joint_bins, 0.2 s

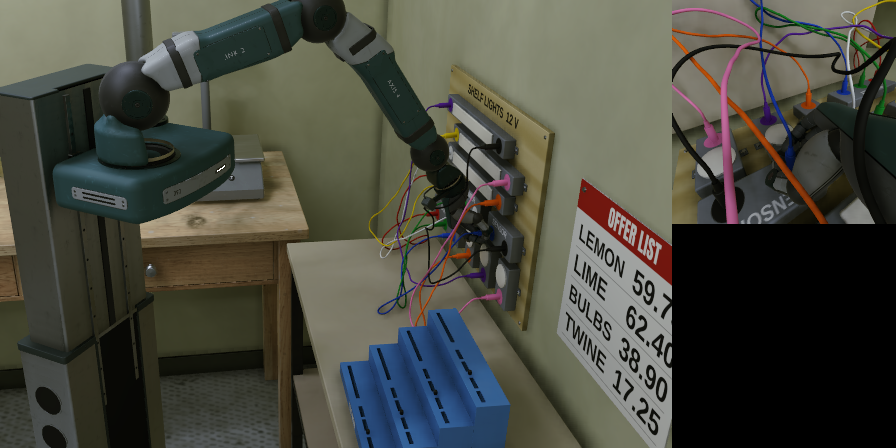R joints -42 62 83 0 -112, 589 434 187, 85 2 -53, -43 61 -66, 2, tips 20 34 107, 19 59 107, 7 44 69. Torso joints 901. Base. Camera 879 -1002 854, -37 84 -41, 91 41 2

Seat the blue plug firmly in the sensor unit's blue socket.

128 129 127 129 128 45 127 124 128 128 129 128 128 128 130 128 128 128 128
